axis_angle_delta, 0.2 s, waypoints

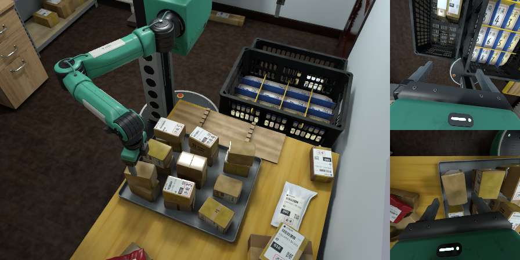R 214 -754 967, 0 0 -100, -13 99 0, 81. L 465 283 1046, 0 1 -100, -1 -100 -1, 110. Base. Camera 628 -1222 1916, -24 57 -79, 92 38 0

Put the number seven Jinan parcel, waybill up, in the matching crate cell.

right position: -0.6 0.4 -3.3
left position: 0.0 0.0 0.0; rotation: -0.94 0.34 0.06 0.4
base: -0.1 -0.1 0.0
